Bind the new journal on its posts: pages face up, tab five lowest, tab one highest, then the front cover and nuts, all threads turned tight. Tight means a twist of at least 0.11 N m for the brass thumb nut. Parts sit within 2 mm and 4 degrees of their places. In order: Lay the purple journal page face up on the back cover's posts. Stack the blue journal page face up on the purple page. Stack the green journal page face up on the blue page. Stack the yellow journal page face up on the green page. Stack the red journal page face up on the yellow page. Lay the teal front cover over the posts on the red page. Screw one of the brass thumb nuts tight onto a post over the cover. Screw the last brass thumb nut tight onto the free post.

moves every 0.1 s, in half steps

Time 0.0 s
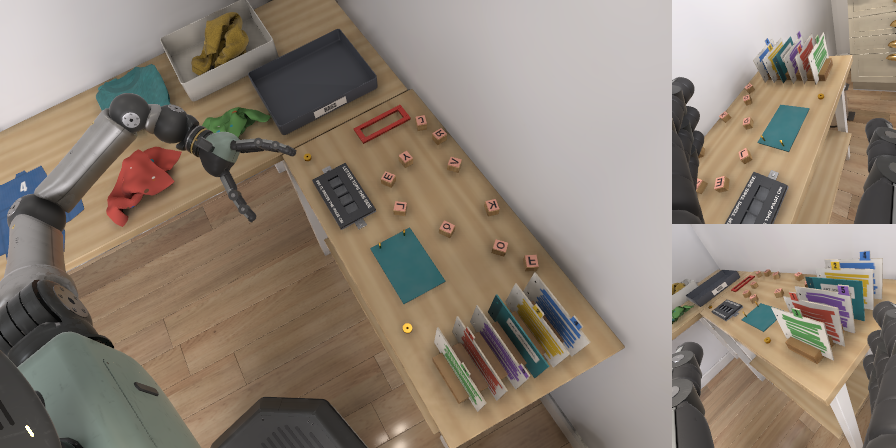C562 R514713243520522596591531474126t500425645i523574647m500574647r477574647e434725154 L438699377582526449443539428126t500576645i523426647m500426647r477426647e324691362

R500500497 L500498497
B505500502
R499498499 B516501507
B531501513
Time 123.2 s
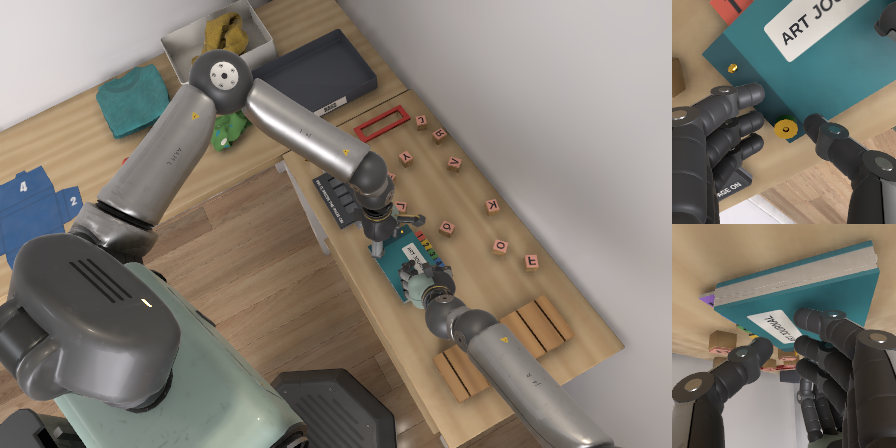C562 R509759347485574566402499478016t500482645i523516647m500516646r477516647e558672242 L491758368501600500475500403031t500525645i523476647m500477646r477477647e435640386

L497470500
L498470501500498500500
L497480505500488500500
L490492513498474501500
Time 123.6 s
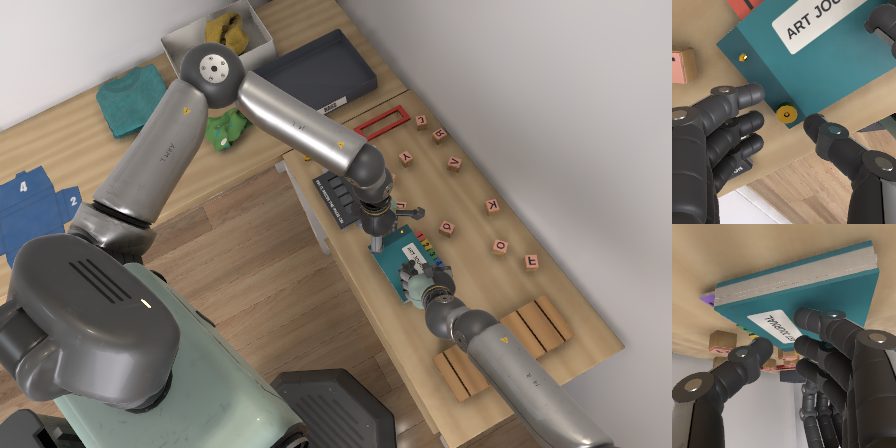C562 R509759347485574566402500479016t500482645i523516647m500516646r477516647e558672242 L490753369501600500482500402031t500525645i523476647m500477646r477477647e433636387

L483494524498454501500
Ri500505502 L475492533500434500500
L471492538500424500500
L470494539500420500500
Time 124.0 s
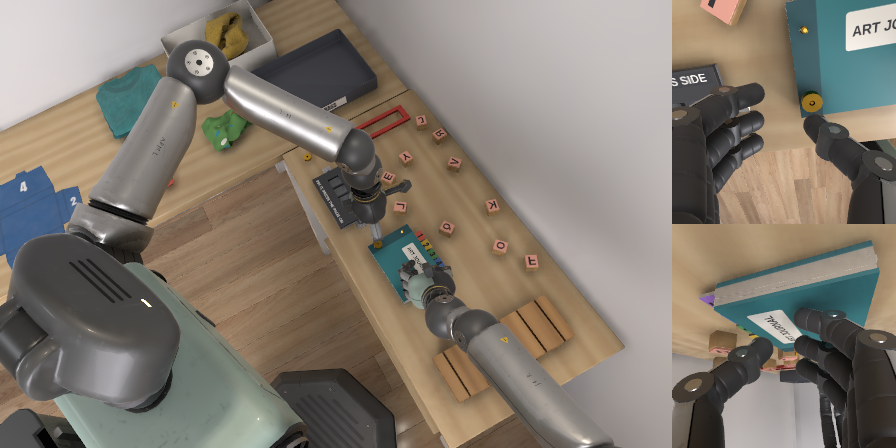C562 R509759347485574566402500479016t500482645i523516646m500516646r477516647e558672242 L485752376500600499532499405031t500525645i523476647m500477646r477477647e426638391

L473494540501418502500
L471494538501418502500
Ri500505503 L471494538500420500500e464508516
L470494539500418500500
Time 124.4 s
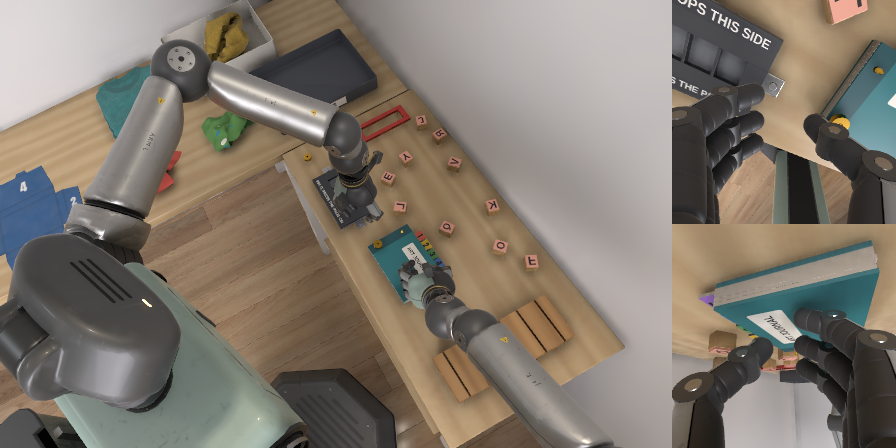C562 R509759347485574566402499479016t500482645i523516646m500516646r477516647e558672242 L480751384500600500577500436031t500525645i523476647m500477646r477477647e417641396

L473494540500418500500
L473498540500418500500
L473498540501420502500
Ri500505503 L471498538501420502500
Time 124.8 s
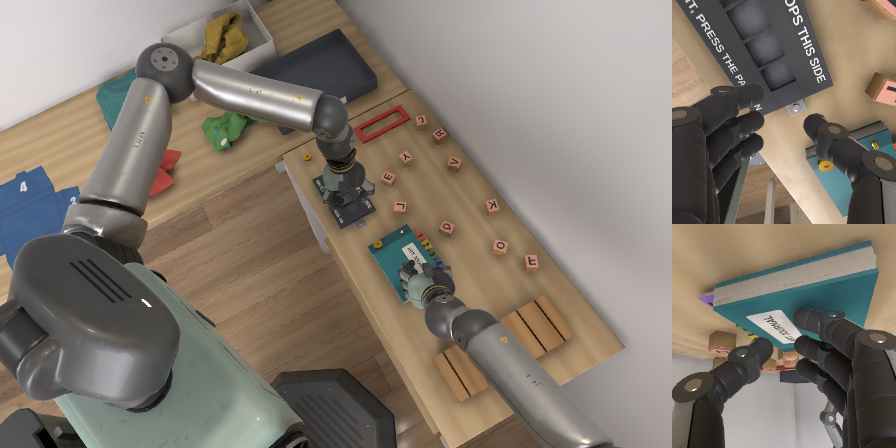C562 R509759347485574566402500479016t500482645i523516646m500516646r477516647e558672242 L474750393500600500600500493031t500525645i523476647m500477646r477477647e408644399

L473498537502420499500
L473500540500418500500e471510508
L471500541500418500500
L471502538501420502500
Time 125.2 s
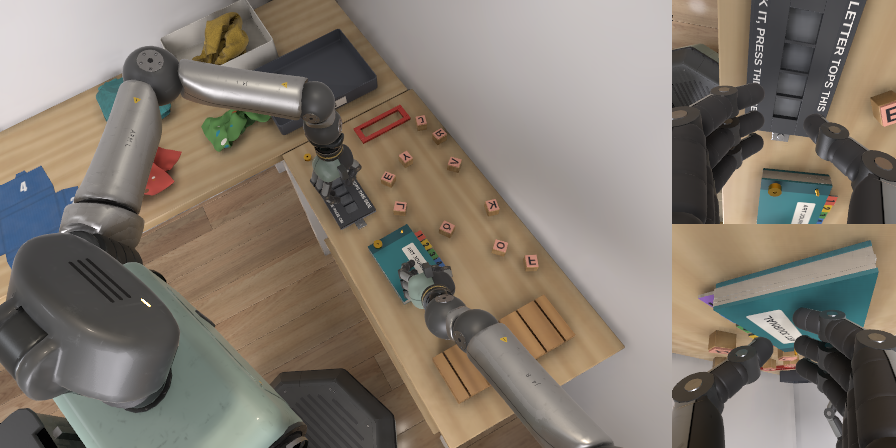C562 R509759347485574566402500478016t500482645i523516647m500516646r477516647e558672242 L468750402501600500585500553031t500525645i523476647m500477646r477477647e401647401

L471504538501418502500
L473502540500418500500
L473504540500418500500
L474504538500420500500e481508502
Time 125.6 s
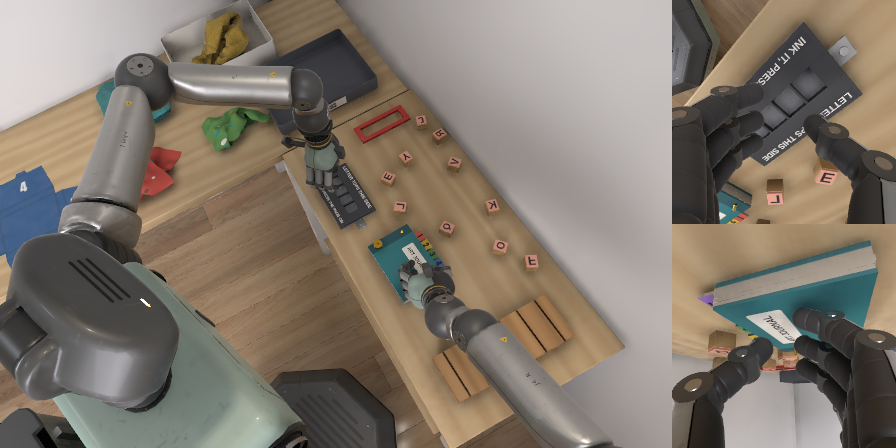C562 R509759347485574566402500478016t500482645i523516647m500516646r477516647e558672242 L462751411500600500538500593031t500525645i523476647m500477646r477477647e394651402

L471506538501420502500
L473506537501418502500
L471506538500418500500
Ri500506503 L473506540502418499500
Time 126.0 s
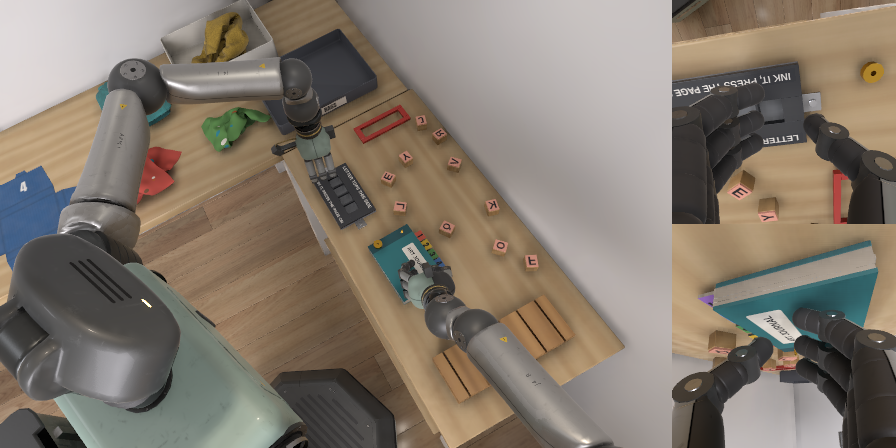C562 R509759347485574566402499478016t500482645i523516647m500516646r477516647e558672242 L455752420500600499469501595031t500525645i523476647m500477646r477477647e389653403

L473508540503420500500
L474510538501420502500
L473510537500418500500
L471510538500418500500e491512502
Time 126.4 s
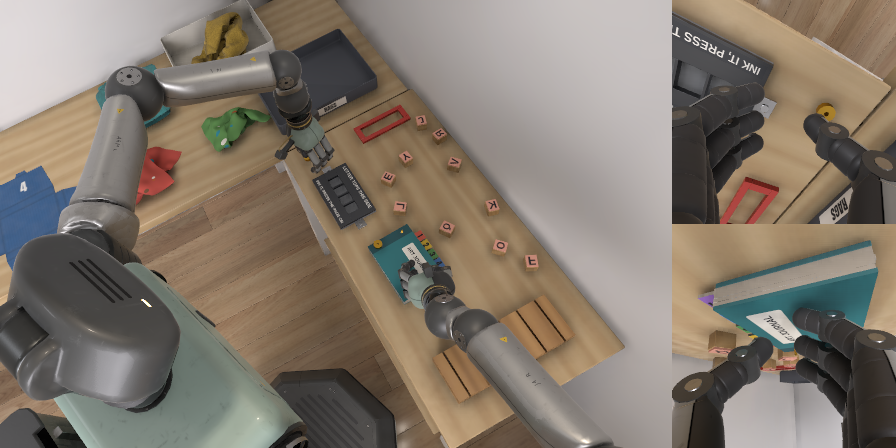C562 R509759347485574565402499478016t500482645i523516647m500516646r477516647e558672242 L449755429500600500419500559031t500525645i523476647m500477646r477477647e386658403

L471512538500420500500e496510501
L474512538503420500500e498512501
L474512538503420500500
L475512533500428500500
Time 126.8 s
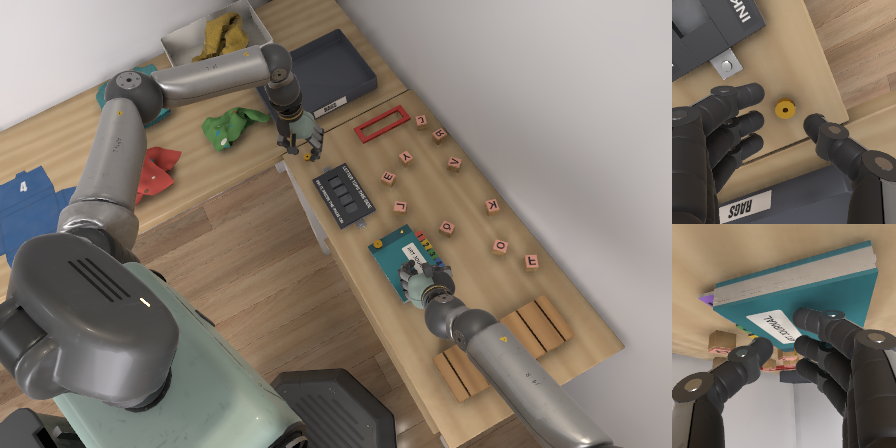C562 R509759347485574566402500478016t500482645i523516647m500516646r477516647e558672242 L444757437500600500400500509031t500525645i523476647m500477646r477477647e384660403

Ri500507503 L483508524500448500500
L490506513500468500500
L497502505500484500500
L498500501501492502500
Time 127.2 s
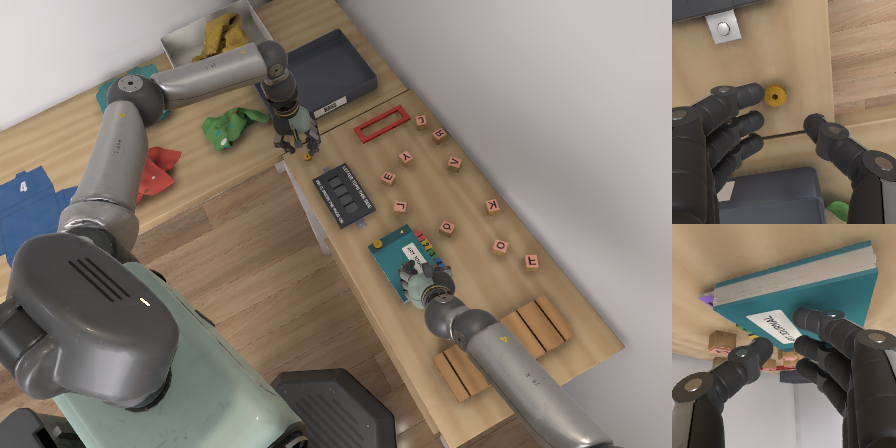C562 R509759347485574565402500478016t500482645i523516647m500516646r477516647e558672242 L441759441500600499402500481031t500525645i523476647m500477646r477477647e384662403

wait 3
Ri500507502
hold
L500498497
hold
hold
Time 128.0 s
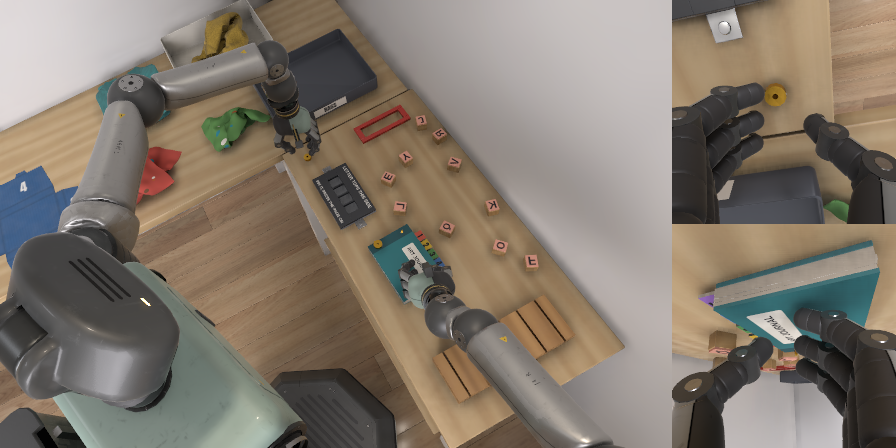C562 R509759347485574566402500479016t500482645i523516646m500516646r477516647e558672242 L441759441500600500402500479031t500525645i523476647m500477646r477477647e384662403

Ri500506503
L500498500
L502500499500502500500
Ri500506504 L503502498500508500500
L503506495500514500500
L508510494499522498500
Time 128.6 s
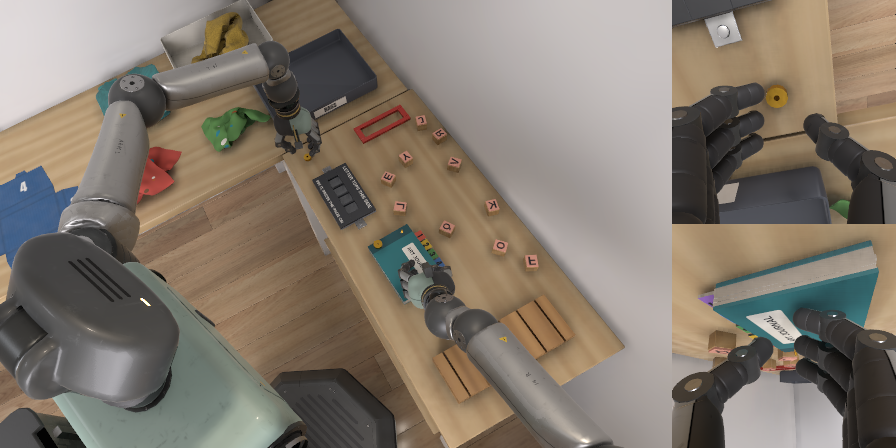C562 R509759347485574566402500478016t500482645i523516646m500516646r477516647e558672242 L441759441500600500401500485031t500525645i523476647m500477646r477477647e385662403

L509514493499526498500
L509516493502524499500
Ri500507503 L506516495502518499500
L506516498500510500500
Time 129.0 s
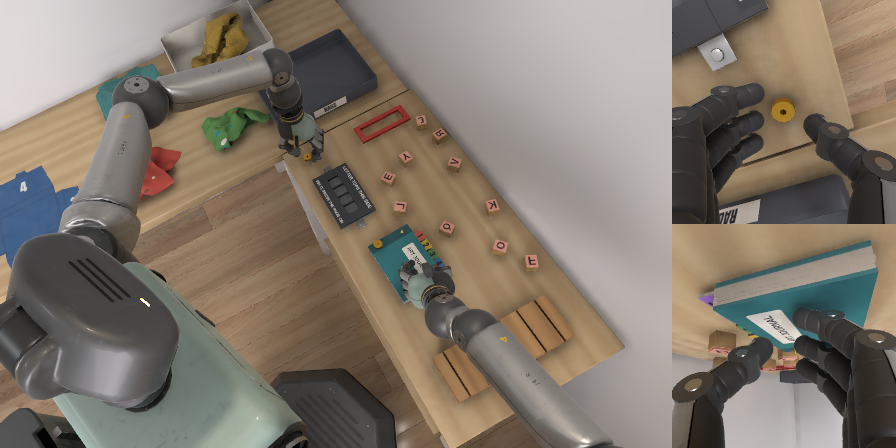C562 R509759347485574566402500478016t500482645i523516647m500516646r477516647e558672242 L443763439501600500400501501031t500525645i523476647m500477646r477477647e386664403

L503516498500504500500
L500518497
L499516498
Ri500507503 L500510500
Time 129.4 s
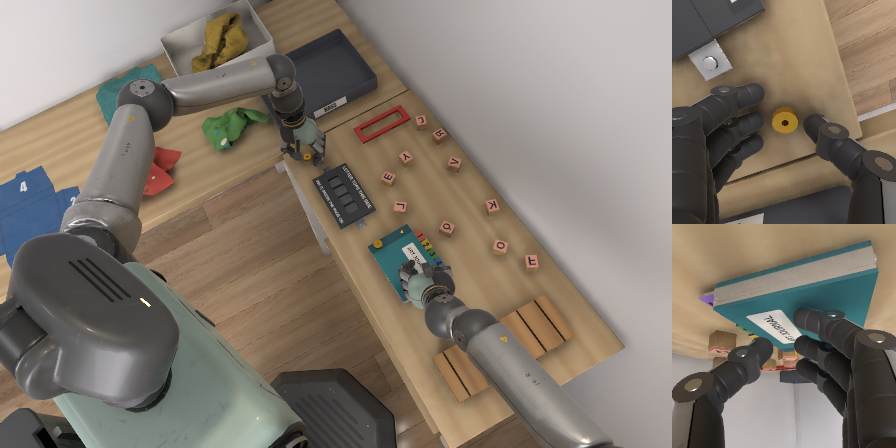C562 R509759347485574566402500479016t500482645i523516647m500516646r477516647e558672242 L444767439501600500400501504031t500525645i523476647m500477646r477477647e387666402

hold
hold
Lt500498500i500502500m500501500r500502500
Lt500495500i500505500m500505500r500505500
hold
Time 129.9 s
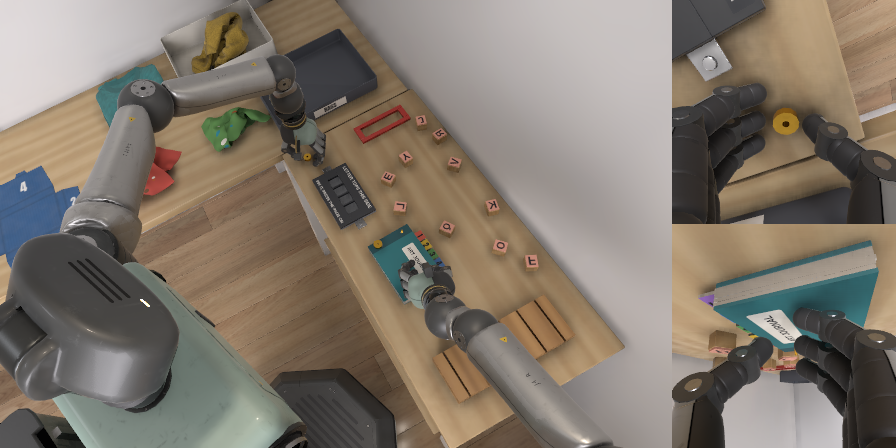C562 R509759347485574566402500479016t500482645i523516647m500516646r477516647e558672242 L444767439501600500400501504026t500523645i523479647m500479646r477479647e387666402

Lt500495500i500505500m500505500r500505500
Lt500495500i500505500m500505500r500505500
Lt500495500i500505500m500505500r500505500
Ri500508503 L502502499t500495500i500505500m500505500r500505500
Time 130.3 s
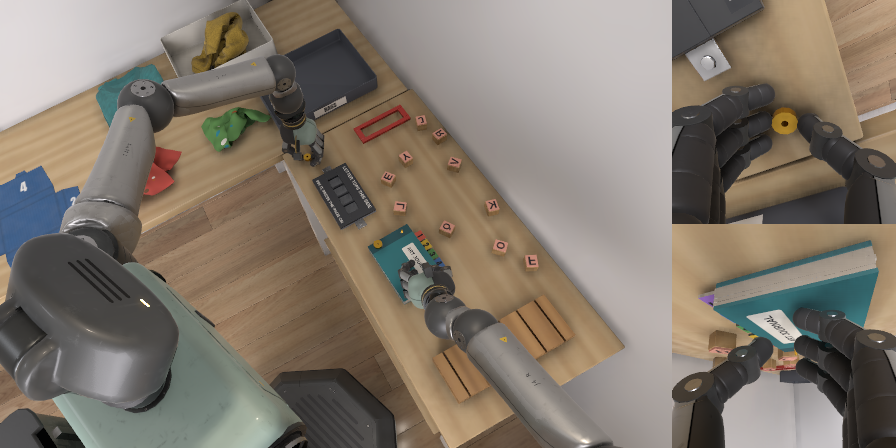C562 R509759347485574566402500479016t500482645i523516647m500516646r477516647e558672242 L443767439500600500400500504019t500520645i523485647m500483647r477485647e387666402

Lt500499500i500505500m500499500r500505500
Li500505500m500499500r500505500
Li500505500r500505500
Li500505500r500505500
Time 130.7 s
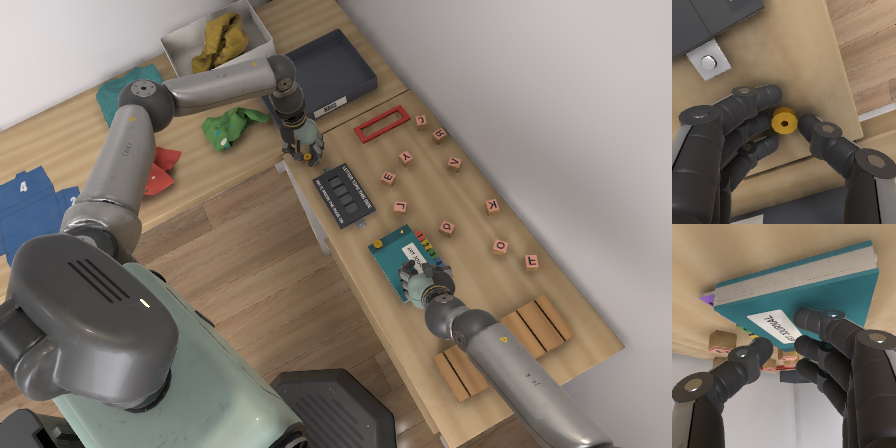C562 R509759347485574566402500479016t500482645i523516647m500516646r477516647e558672242 L444767439500600500400500504020t500520646i523490647m500482647r477490647e387666402

Li500505500r500506500
Li500503500m500501500r500503500
Lt500495498i500501499m500503499r500501499
Lt500491497i500501498m500504498r500501498
